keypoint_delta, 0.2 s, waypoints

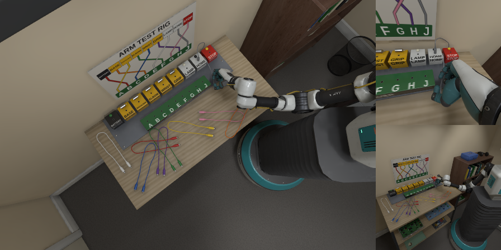R 142 1028 429, -49 87 -7, -14 0 99, 11, tips 18 29 107, 17 65 107, 6 43 74, -10 41 65, -21 39 60. Base. Camera 1096, 1 98 19, 100 -1 0

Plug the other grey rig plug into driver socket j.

R498505498500501507502501498t500500500i500500500m500500500r500500499l500500500 B500500500
